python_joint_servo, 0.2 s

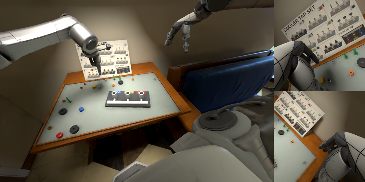R joints 43 128 -25 127 111 -56 33, 467 -464 338, 0 0 -100, 100 0 0, 104, tips 9 -10 133, 25 112 135, 7 113 135, -11 113 131. L joints 99 28 -72 73 -112 78 -118, 693 -86 194, 0 1 -100, -100 10 0, 46, tips 12 -9 134, 16 -94 135, 6 -47 80, -11 -44 72. Torso joints 625. Base. Camera 126 -43 507, 62 -35 -70, -49 -87 0
right.servo_j([0.751, 2.241, -0.437, 2.214, 1.932, -0.974, 0.572])
right.gripper.move(0.104)
right.move_thumb(0.009, -0.010, 0.133)
right.move_index(0.025, 0.112, 0.135)
right.move_middle(0.007, 0.113, 0.135)
right.move_ring(-0.011, 0.113, 0.131)
left.servo_j([1.728, 0.491, -1.255, 1.267, -1.953, 1.355, -2.065])
left.gripper.move(0.046)
left.move_thumb(0.012, -0.009, 0.134)
left.move_index(0.016, -0.094, 0.135)
left.move_middle(0.006, -0.047, 0.080)
left.move_ring(-0.011, -0.044, 0.072)
torso.move(0.625)
base.move(0.000, 0.000, 0.000)

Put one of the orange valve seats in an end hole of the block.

left.servo_j([1.674, 0.427, -1.282, 1.219, -1.996, 1.266, -2.085])
left.gripper.move(0.033)
left.move_thumb(0.014, -0.019, 0.134)
left.move_index(0.016, -0.083, 0.135)
left.move_ring(-0.011, -0.044, 0.071)
